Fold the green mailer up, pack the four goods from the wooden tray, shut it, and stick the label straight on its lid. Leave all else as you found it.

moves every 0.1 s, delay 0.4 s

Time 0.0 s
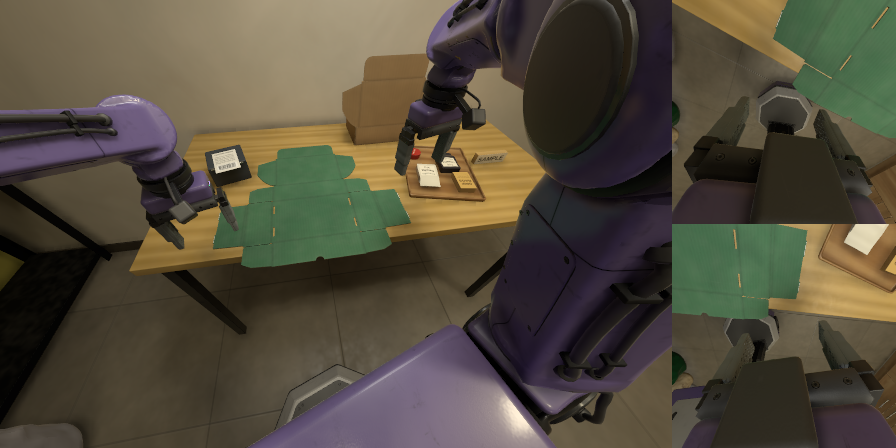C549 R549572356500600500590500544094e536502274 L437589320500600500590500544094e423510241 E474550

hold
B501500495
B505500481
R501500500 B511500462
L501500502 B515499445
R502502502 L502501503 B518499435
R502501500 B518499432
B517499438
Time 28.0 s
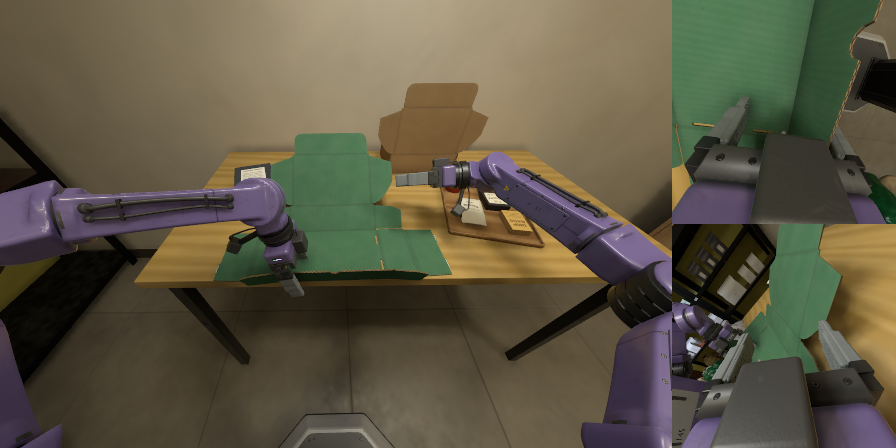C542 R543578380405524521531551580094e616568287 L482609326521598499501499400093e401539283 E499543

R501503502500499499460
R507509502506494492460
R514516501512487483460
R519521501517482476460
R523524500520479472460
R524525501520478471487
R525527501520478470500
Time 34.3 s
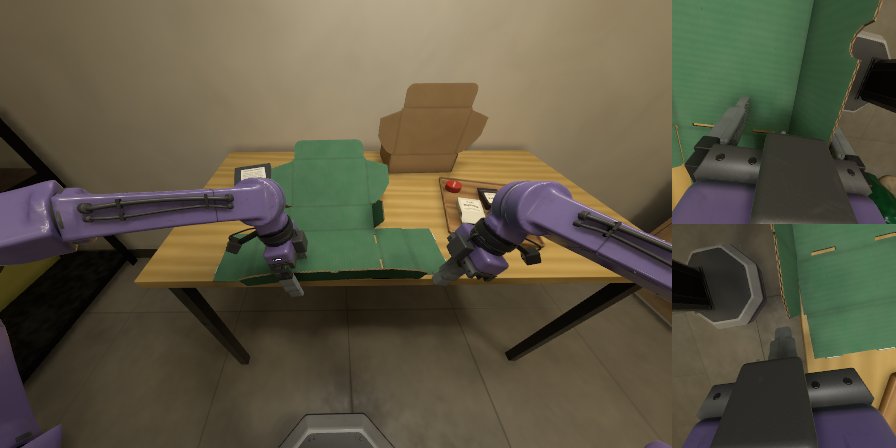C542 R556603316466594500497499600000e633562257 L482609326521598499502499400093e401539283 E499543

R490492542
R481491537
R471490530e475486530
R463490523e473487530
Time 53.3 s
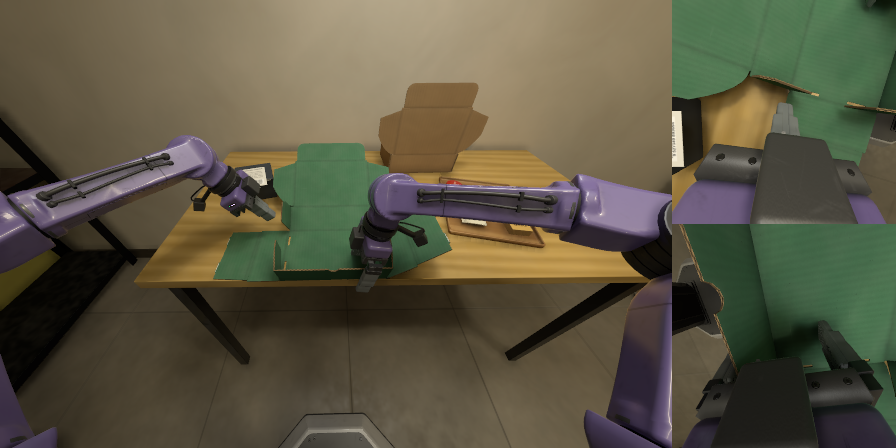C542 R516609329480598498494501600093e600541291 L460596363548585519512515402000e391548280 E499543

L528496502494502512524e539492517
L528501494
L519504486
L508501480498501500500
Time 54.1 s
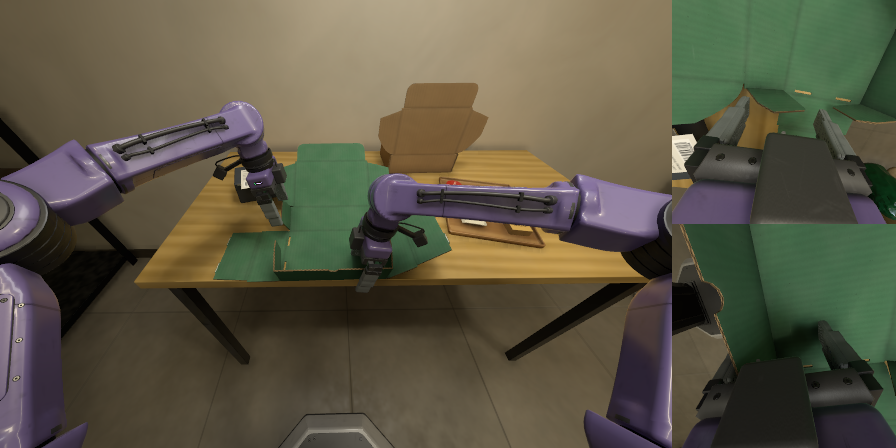C542 R516609329479598497494501600093e600541291 L467592363517599500503500400094e414539291 E499543

L500500476492502500500
L500503476493502500500
L500506476494501500500
L500509477495501500500e488501493
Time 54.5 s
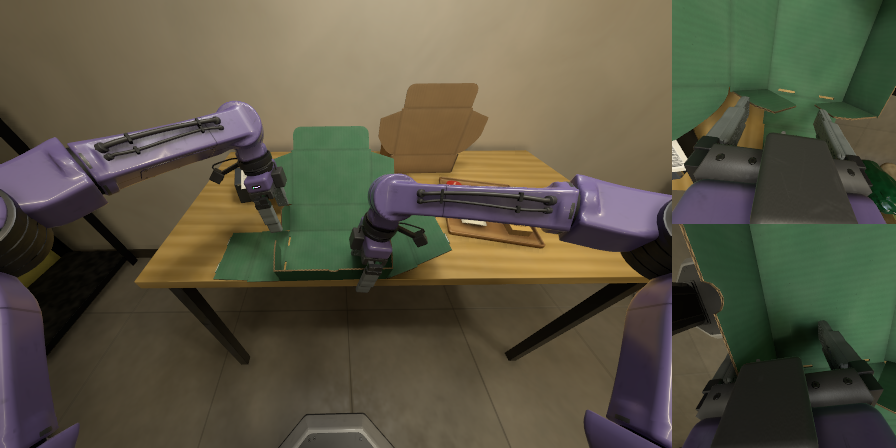C542 R516609329480598498494501600093e600541291 L468590355518598496502496400094e411536289 E499543

R499508500 L500511479e487503493
R499494500496501500500 L500512485
R499480499496502500500 L500511491
R499477499496502500500
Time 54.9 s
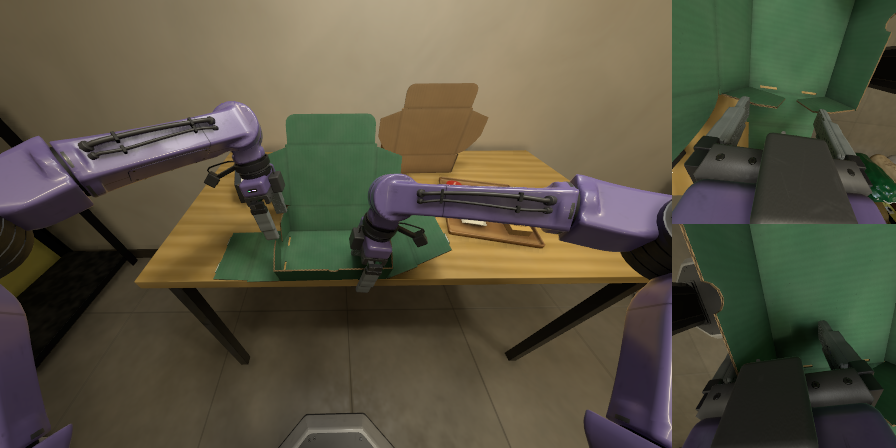C542 R516609329479598498494501600093e600541291 L468589348517598489500489401094e409535286 E499543

hold
R500491500
hold
hold
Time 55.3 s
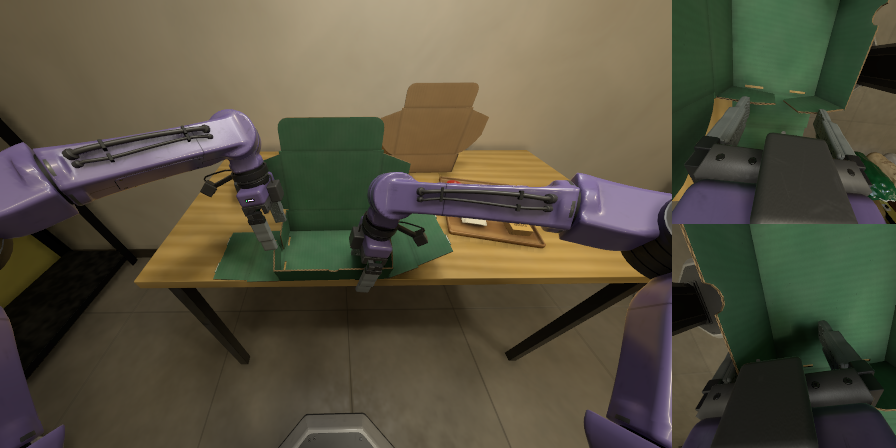C542 R516608328480598496495503600094e599540290 L468591342518598488500488401093e405535283 E499543

hold
hold
hold
R500501502
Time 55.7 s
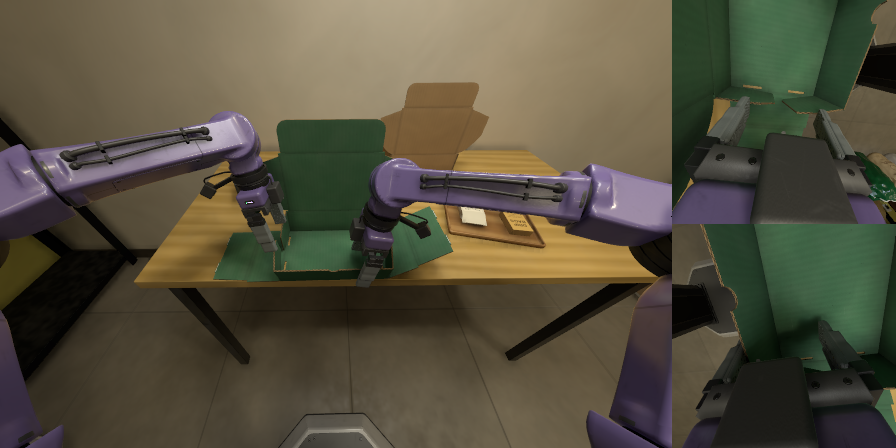C542 R516603328479598494496505600094e599538289 L468591341518598488500488401093e405535283 E499543

hold
R500502502
hold
hold
R500501501
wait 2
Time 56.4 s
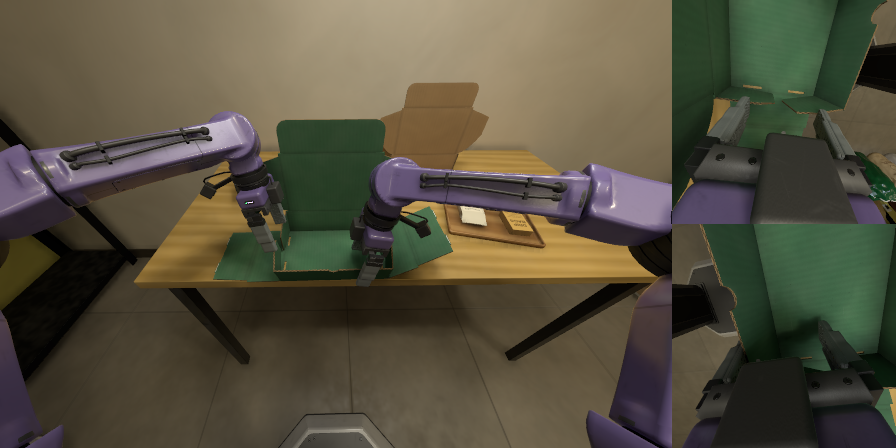C542 R516603328479598494496505600094e599538289 L468591341518598488500488401093e405535283 E499543

R502476501 L500508504502499501467
R505453502500502500500e502485488 L500511507506498501500
R515439505499508501500e508483482 L500513509509498501500
R523444506497514502500 L500513509510498501500
R522463507496513502500 L500513508508498500500
R515481506
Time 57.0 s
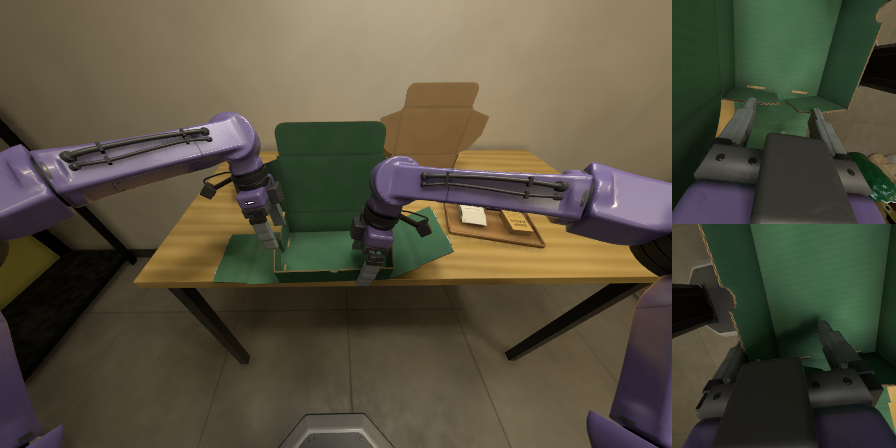C542 R516600328480598494496505600094e599538289 L468592341518598489500489401062e405535283 E499543

hold
L500513503499500501500
hold
R500501503500500500500
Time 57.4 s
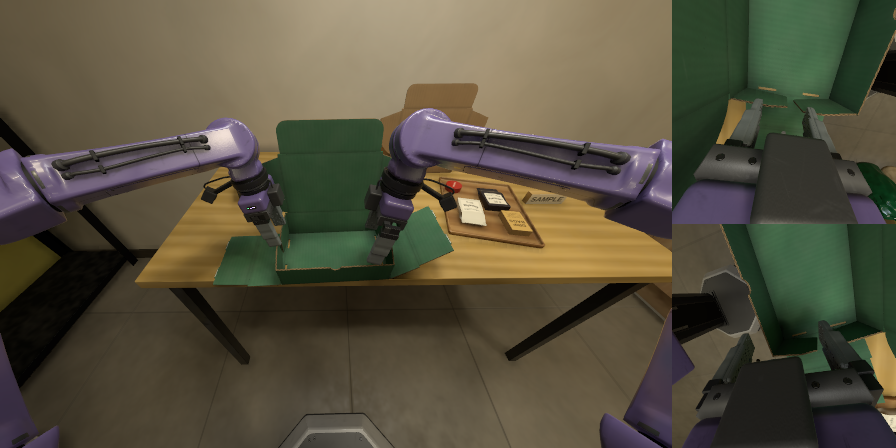C542 R522584330477597495508507599094e602533284 L468592344518598501503500400059e402535282 E499543

hold
hold
R517499508497512502460
R535497514494524503460
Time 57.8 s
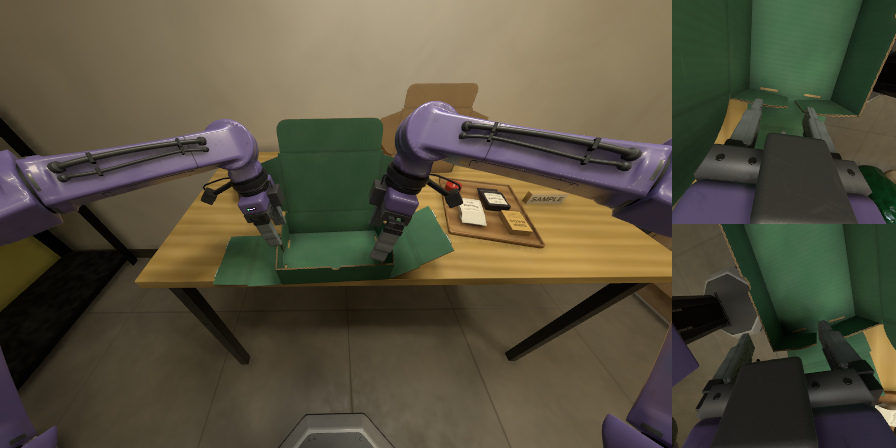C542 R523583330477597494509508599094e603533283 L468592344518598502503502400059e402535282 E499543

R551495519492534505460
R558494521491538505460
R559494521491539505460e530511476
R558495521490540505478
R555500519488539506500
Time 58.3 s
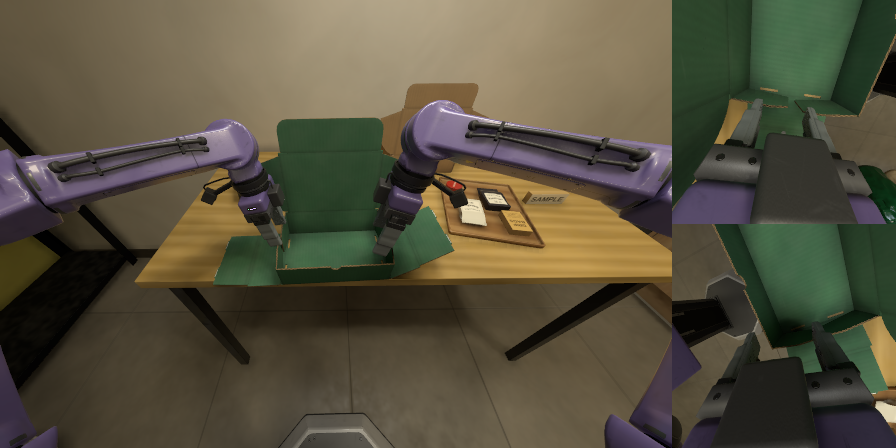C542 R527582332475597495518510598061e605533281 L469592344518598502503502400059e402535282 E499543

R550505517485538507500
R546510516484537507500
R544512515483537507500
R543514515482536507500
